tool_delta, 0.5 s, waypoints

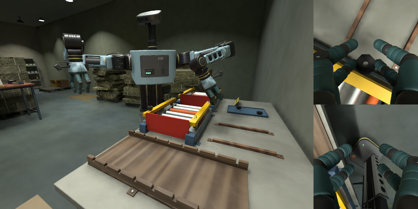R -378 119 690, 0 100 0, -78 0 63, 39, tips 19 -28 131, 19 28 131, -19 28 131, -19 -28 131. L 324 199 758, 50 86 -3, -6 0 -100, 22, tips 19 19 131, 19 -19 131, -19 -22 132, -19 22 132. Base. Camera 379, -1 28 96, 100 3 0

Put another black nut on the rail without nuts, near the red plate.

R500500500500500498499t500500500i500500500m500500500r500499500 L403584461500499500501t500500500i500500500m500520493r500480493 B499501500
